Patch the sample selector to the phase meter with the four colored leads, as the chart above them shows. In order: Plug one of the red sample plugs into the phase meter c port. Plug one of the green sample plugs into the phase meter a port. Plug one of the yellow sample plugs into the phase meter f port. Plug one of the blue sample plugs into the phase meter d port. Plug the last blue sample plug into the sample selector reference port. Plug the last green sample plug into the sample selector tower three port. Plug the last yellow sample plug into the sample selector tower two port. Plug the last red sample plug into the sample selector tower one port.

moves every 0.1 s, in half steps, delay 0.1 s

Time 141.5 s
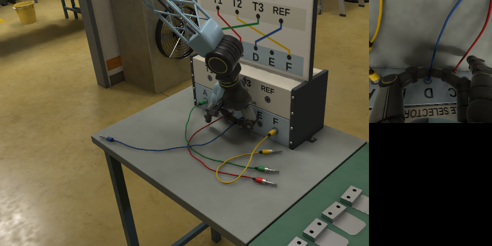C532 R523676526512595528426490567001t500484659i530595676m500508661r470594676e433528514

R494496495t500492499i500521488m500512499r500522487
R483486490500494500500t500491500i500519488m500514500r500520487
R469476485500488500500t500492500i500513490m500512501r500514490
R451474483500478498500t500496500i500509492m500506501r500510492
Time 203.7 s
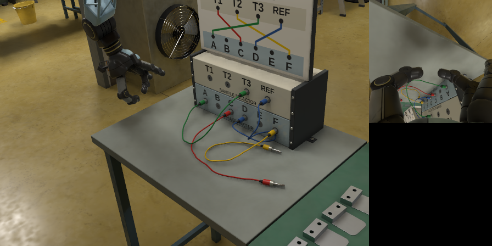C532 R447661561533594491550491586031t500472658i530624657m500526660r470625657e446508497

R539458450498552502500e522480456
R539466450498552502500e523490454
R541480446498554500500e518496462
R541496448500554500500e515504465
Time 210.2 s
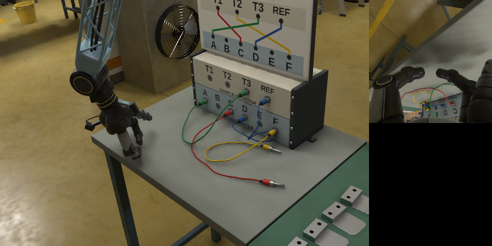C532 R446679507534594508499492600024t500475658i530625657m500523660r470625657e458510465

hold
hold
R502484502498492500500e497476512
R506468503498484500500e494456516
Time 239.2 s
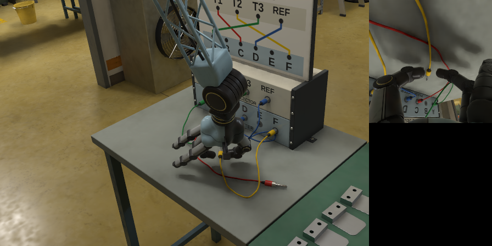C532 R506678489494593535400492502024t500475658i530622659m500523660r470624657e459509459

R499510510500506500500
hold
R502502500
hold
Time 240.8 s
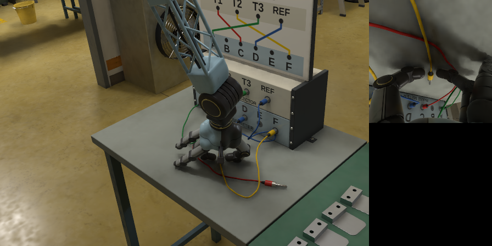C532 R506685492497593536401493512023t500476657i530622659m500523660r470624657e459516460

Rt500499501
hold
Rt500500501i500502498m500498500
R498504502t500504501m500495500
R498504504m500495500
Ri500503497m500495500
Rt500503501m500495500
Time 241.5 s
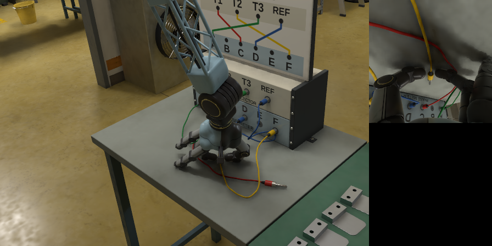C532 R506685493497593536401493512016t500479657i530621660m500518660r470624657e459516460

Rm500495500
Rt500503501m500495500
Rt500503501m500495500
Rt500504501m500495500
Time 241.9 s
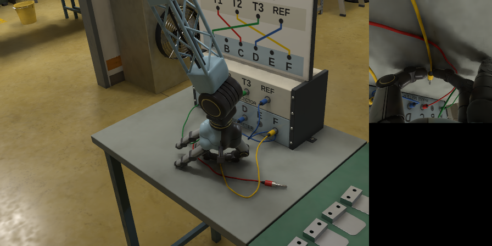C532 R506685493497593536401492512008t500482657i530621660m500513660r470624657e459516460

Rm500495500
Rt500504500
Rt500501500m500499499
Rt500502499i500502498m500494497r500498502
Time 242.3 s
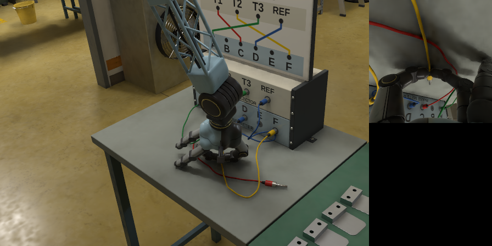C532 R506685493497593536401492512001t500485658i530621660m500509661r470624657e459516460

Rt500503498i500500499m500493496r500496504
R498502502i500499501m500492496r500495505
R498492502t500504498i500498502r500492506
R500478500i500498502m500491495e503478490
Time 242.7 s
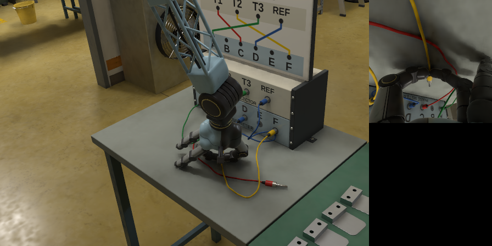C532 R506685493497593536401492512000t500485657i530619662m500508660r470621660e459515461

R502456500t500505498i500497502r500495504
R500434500t500506497i500495504m500490494r500492505
R500410502500504500500i500494504m500491495r500492505
R498394504498506500500i500496503m500489494r500492505
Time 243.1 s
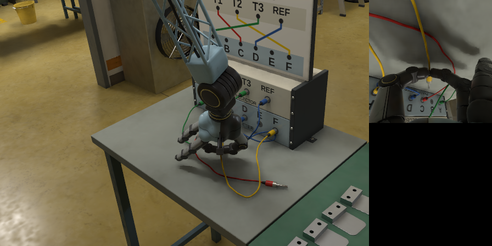C532 R506674493498593536401493513000t500485657i530613667m500508660r470612667e459502460

R499384510498510500500t500507496i500497502m500488493r500492505e483388510
R496380520498516500500t500508496i500495503m500487492r500492505
R493384535496522500500i500498501r500492504
R487396555496528500500t500509495i500498501m500486491
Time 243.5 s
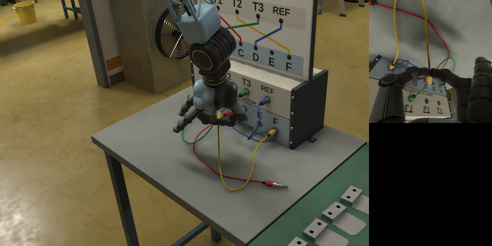C532 R506649496503594535403494523000t500485657i530608670m500507660r470602673e453477464

R482422581494536499500t500509495i500497501m500485491
R477452596492542499500i500496502e446448597
R476484602492544499500t500510495i500495502m500484490r500499501e454480598
R481508597492544499500t500511494i500494503m500484489r500498501e458506600
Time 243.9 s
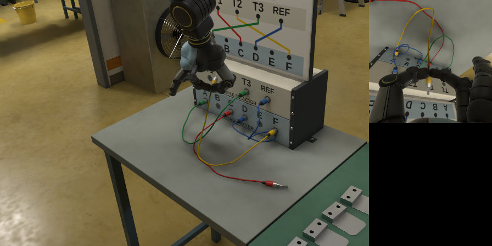C532 R502634513513595528413497549000t500486658i530604672m500506660r470598674e443465481

R490530585494540501500i500493503m500483489e459532609
R501556568494532499500i500493503r500497501e466560605
R509568549494522499500e476574586
R511562527e491568551
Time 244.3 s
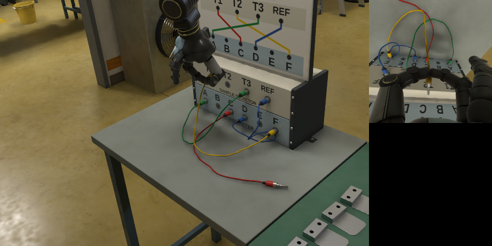C532 R501643530519596519430499571000t500486658i530597675m500506660r470596676e435476503

R509544511500502498500e502544518
R504526500i500499501e506524503
R502512500t500510494m500484490r500499501e507510495
R500504502500500500500t500507497i500498501m500489494e507504493
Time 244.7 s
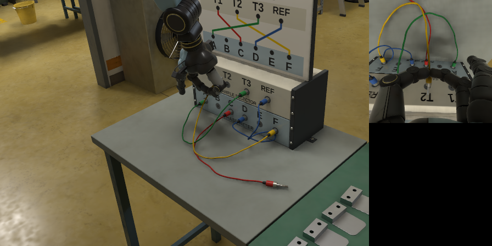C532 R502651532520596518432500573000t500486658i530595676m500506660r470595676e436483506

R500500500t500505497m500491495e505500494
Ri500499500e500500500
hold
Ri500501500
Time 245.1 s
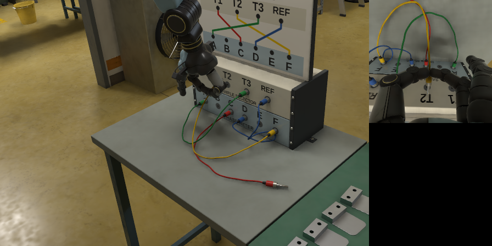C532 R502652532520596518432500573000t500486658i530593677m500507661r470594677e436483506

hold
R500500498500496500500
R500500496498492502500
R501498492493486505500
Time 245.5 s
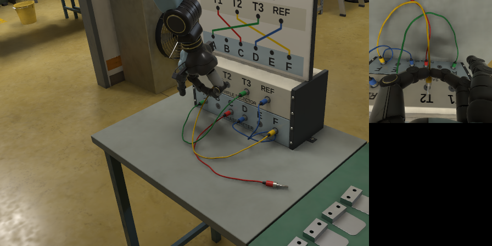C532 R502652532519596519430500572000t500486658i530594677m500507661r470594677e436483506

R499498492491480507500
R501498494493482505500t500506496m500490494
R503500492493486505500t500508496m500488493r500501499
R501500492496490504500m500487492
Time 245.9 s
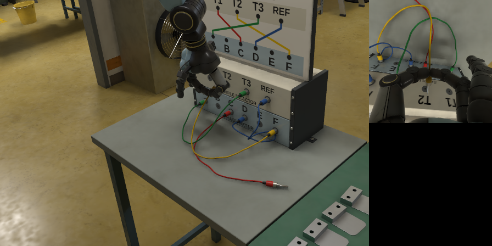C532 R503651530513598516422500562000t500486658i530594677m500506661r470594677e433485511

Rt500506497m500491495r500500499
hold
hold
hold
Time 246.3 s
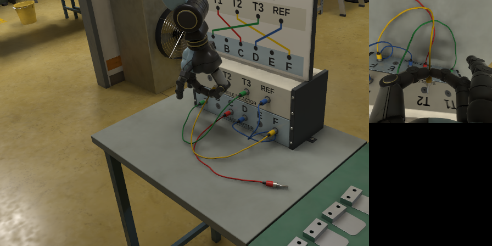C532 R502651530511598515420500560000t500486658i530594677m500507661r470594676e433486511

R500500502496504504500
R500500502493510505500
R497498506491514507500m500490494
R499496506489518509500m500491495
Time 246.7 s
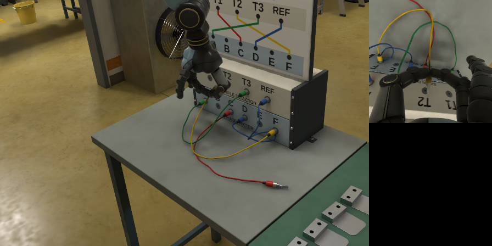C532 R502651530509599511423500564000t500486658i530594677m500507661r470594676e428489517

R499498506489518509500m500490494
R500498504491514507500
R500498502496508504500t500507496m500488493r500501500
R500498500498504502500t500506496m500490494r500500501
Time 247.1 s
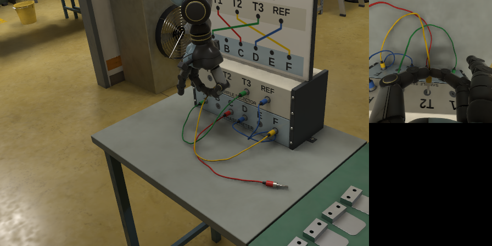C532 R502651531504600504431500572000t500486658i530594677m500507661r470594676e424494524

R500500500t500506497m500491495
hold
R500500500
hold
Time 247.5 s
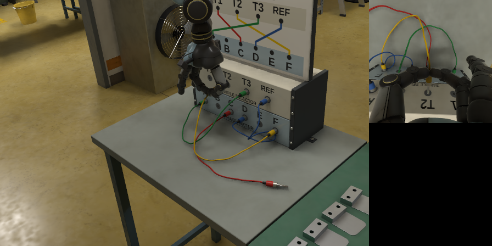C532 R502651531503600503432500573000t500486659i530594677m500507661r470594677e423495524

hold
R504500504495500506500t500505497
R509502507489500513500m500492495
R511502509487498515500
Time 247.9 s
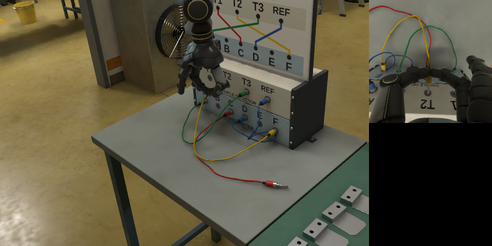C532 R503650531501600501432500573000t500486659i530594677m500507661r470594677e423499525

R509504507487498513500t500504497i500502499m500493496r500502499
R511506509491500509500i500505497r500505497
R513510513i500506497r500507497
R515504513i500506497r500506497
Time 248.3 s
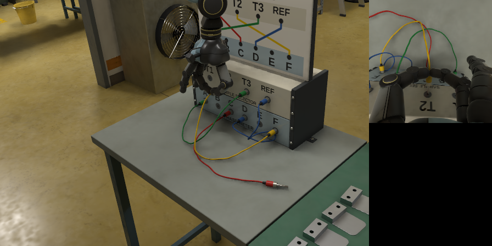C532 R505652533492599493431500573000t500486658i530597675m500507661r470597675e423508526

R511496513t500504498
R511492513
R513496513
R511500509t500505497
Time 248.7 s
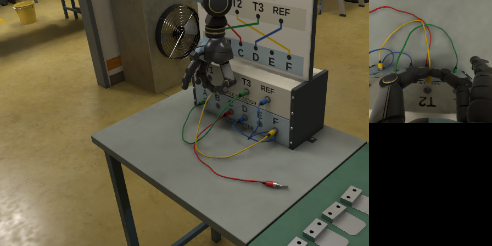C532 R507651536492599493431500573000t500486659i530601673m500507661r470601673e424511525

Ri500499501m500492495r500499501
Rt500506497i500498501m500491495r500498501
Rt500506496m500490494
Ri500499500r500499500
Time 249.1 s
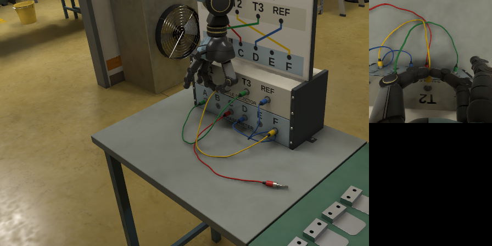C532 R508651537492599493431500573000t500486659i530600674m500507661r470600674e424511525

Rt500503497i500506496m500496496r500506496
Rt500496499i500516490m500506498r500518489
R500500500t500492499i500517490m500513499r500520487
Rt500491500i500520486m500514500r500516489
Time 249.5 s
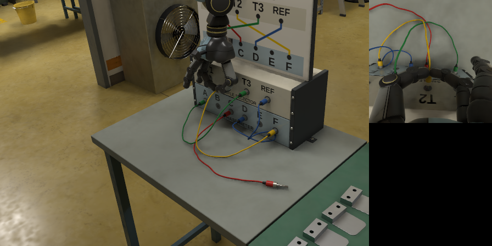C532 R509651537492599493431500573001t500485658i530609668m500509659r470610668e424511525

R498502498504500496500t500492500i500512491r500511491
R496502496509498491500t500497500i500507494m500504500e500468500
R498502496513496485500m500501500r500504497
R500502498518496482500
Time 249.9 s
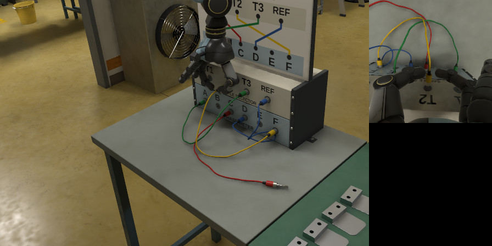C532 R508652536497600497430500572020t500477657i530624658m500521660r470624657e424505525

R498504498520496480500
R498502498522496478500e530432457
R498500496522496478500
R500498496520498480500
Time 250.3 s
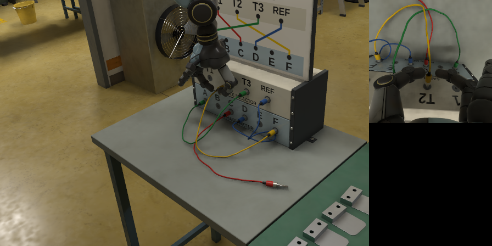C532 R508653537512599512428500570020t500477658i530625657m500521660r470625657e430492517

R500500496515498485500
R500498498511498489500
R500498500509498493500
hold
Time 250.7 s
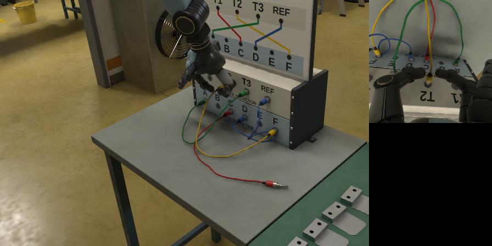C532 R508653536522595522427501569020t500477658i530625657m500521660r470625657e439486502

hold
hold
hold
hold
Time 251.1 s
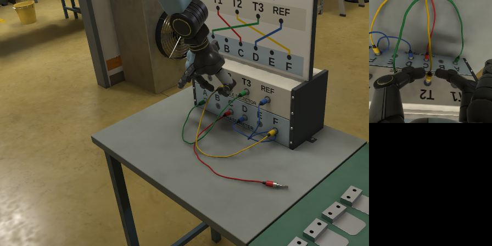C532 R508653537522595524427500568020t500477658i530625657m500521660r470625657e440486500

hold
hold
Rt500504500m500497500
Rt500505500m500495500
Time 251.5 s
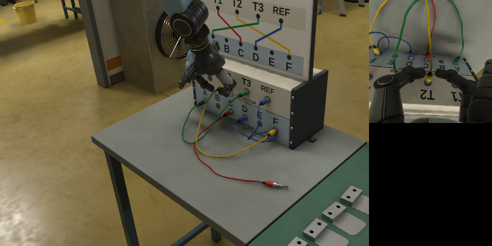C532 R508653537522595524427500568020t500477658i530625657m500521660r470625657e440486500

Rt500505500
Rt500504500m500495500
Rt500503500m500495500
Rt500503500m500495500
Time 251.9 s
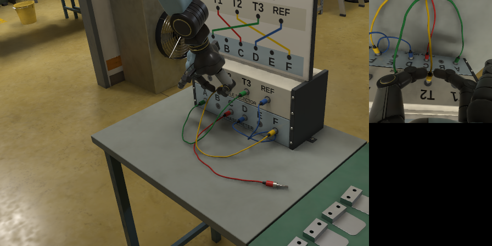C532 R508653537522595524427500568009t500482658i530625657m500515660r470625657e440486500

Rt500503500m500495500
Rt500504500m500495500
Rt500504500m500501500
Rt500505500m500501500
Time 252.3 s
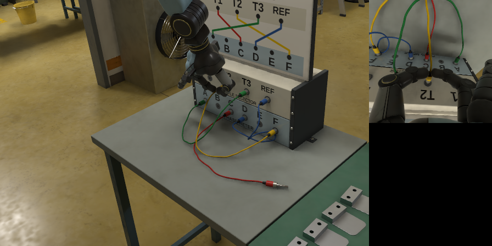C532 R508653536522595524427500568002t500485658i530625657m500510660r470625657e440486500

Rt500502498i500499501m500495497r500499501
Rt500504497i500494505m500490495r500495504
Rt500505496i500493506m500486493r500491507
Rt500506496i500493506r500492507
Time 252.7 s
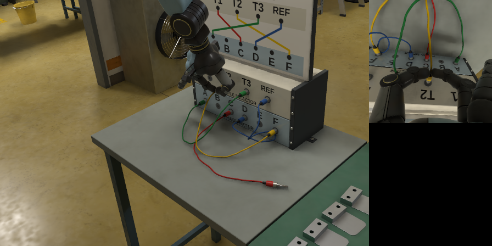C532 R508653536522595524427500568000t500487658i530622660m500510660r470622660e440486500

Rt500504498i500492506m500491496r500492506
Rt500502498i500492506m500494497r500492506
Ri500492506r500492506
Rt500503498i500492505m500494497r500492505
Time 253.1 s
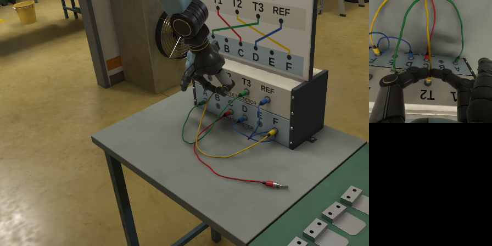C532 R508653536522595524427500568000t500486658i530613667m500509660r470612667e440486500

Rr500495503
R504500502r500499501
R507498507i500495502r500497501
R513498511i500494503
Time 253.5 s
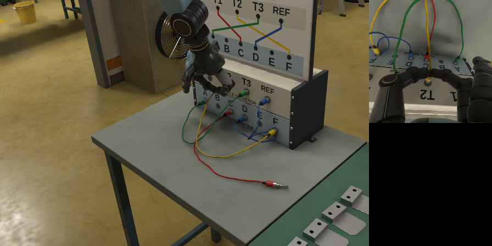C532 R509653536522595524427500568000t500486658i530605671m500509660r470607671e440486501

R517498516t500504498i500493503m500492496r500498501
R518498520t500505498i500493503m500491496r500495502
R524496522m500490495r500494503
R524498522t500506497i500497502m500489494r500495503
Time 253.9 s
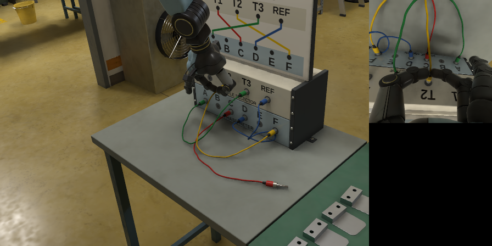C532 R510653538522595524427500569000t500486657i530597675m500509660r470602673e438488504

R520498520t500507497i500498501m500488494r500495502
R520496520m500488494
Rr500498501
Rt500506497r500499500
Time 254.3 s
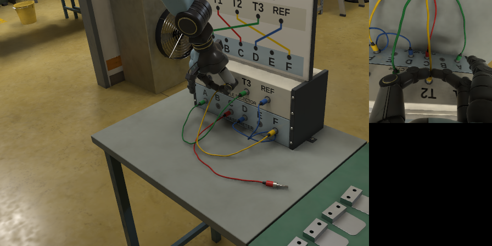C532 R511653538522595523427500569000t500487657i530595676m500510660r470595676e438489506

hold
hold
R513496515
R507496509
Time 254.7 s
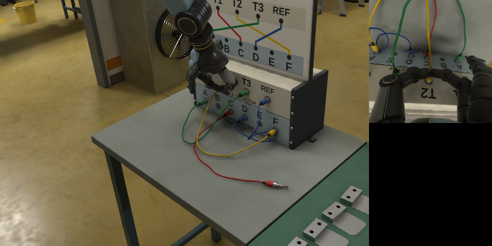C532 R511653538522595523428500569000t500487657i530594676m500509660r470595676e438489505

R502496504
R496496500
R496498500
hold
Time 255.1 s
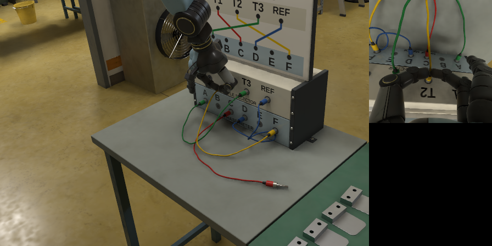C532 R511652539523594524427500568000t500486658i530594676m500509660r470595676e439487504

Rt500505497m500492496r500499501
Rt500503498m500494497
R498498498i500501500m500495497r500501500
Rt500500499i500508496m500499498r500509496
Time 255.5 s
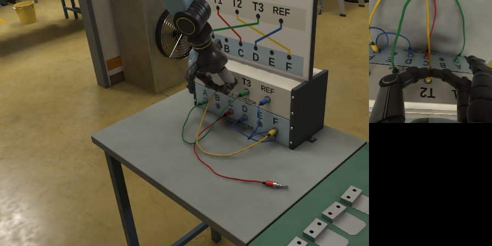C532 R511652538522595524427500568000t500486658i530595676m500509660r470594677e439487504

R496500496t500494500i500520489m500507499r500519490
Rt500490502i500522487m500513500r500521488
R496496496t500490500i500520486m500513501r500516489
R495480491500504500500i500514489r500509493
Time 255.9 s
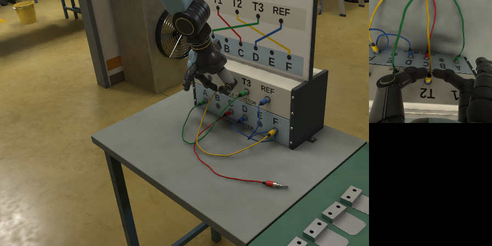C532 R510652538522595524427500568017t500478659i530616664m500519660r470615665e439487503

R492464481500508500500r500505496
R494452459502520500500m500501500r500506495
R500448436502532500500
R513456411504542500500r500505496e514444443
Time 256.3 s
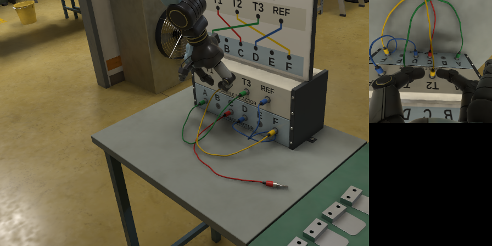C532 R509643529526594521438500578024t500475657i530625657m500523660r470619662e439475497

R522468396504548502500r500505496e520458434
R533476389502550502500r500505496e517472443
R539480387502548500500r500503497e510480463
R541484389502546500500e504490484
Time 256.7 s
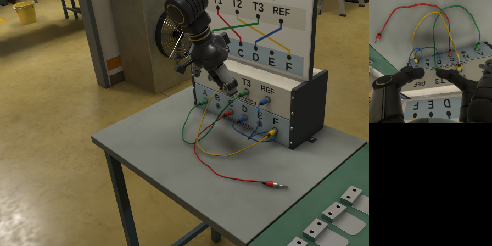C532 R516637506532594513470497595025t500475658i530625657m500523660r470624658e444468483

R545486390502546500500e497498506
R547492390502548498500e494510522
R545500390502548498500e495524530
R543512392502548498500e501542532
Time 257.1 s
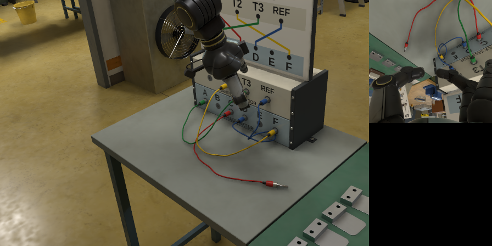C532 R526635482535594503505494600025t500475658i530625657m500523660r470625657e443470485

R540530399502550498500e507562533
R530562417500548498500e513586529
R520592438498544498500
R507612465498536496500
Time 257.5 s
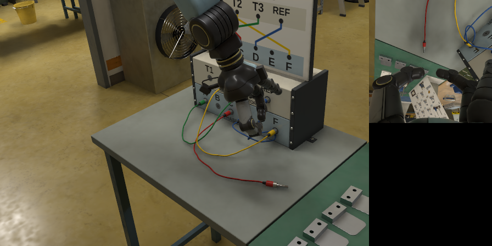C532 R532647463535593492540493591025t500475658i530625657m500523660r470625657e445488492

R497618490500526496500
R492610503500516498500
R491598509
R491580513498502498500e507562489
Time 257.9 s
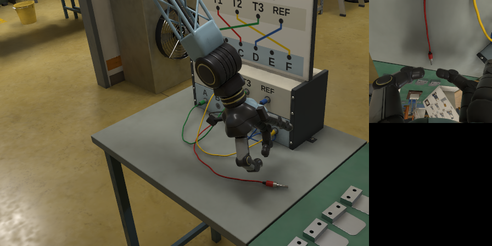C532 R531670461534593487552492585025t500475658i530625657m500523660r470625657e446511496

R493560509e508544485
R495534506e505526490
R498516504e505514492
Re502504496
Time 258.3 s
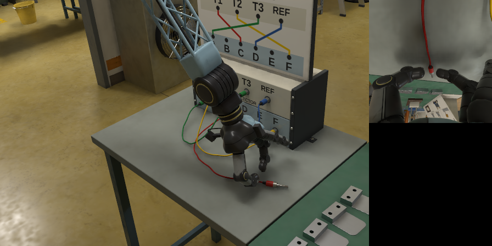C532 R530679463535593486553493585025t500475658i530625657m500523660r470625657e447518495

hold
hold
hold
R504504498
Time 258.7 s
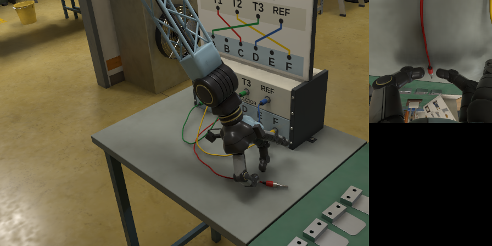C532 R530679463535593487553492585025t500475658i530625657m500523660r470625657e447518495

R509508495
R509512495502500502500
R507516495
R504520496
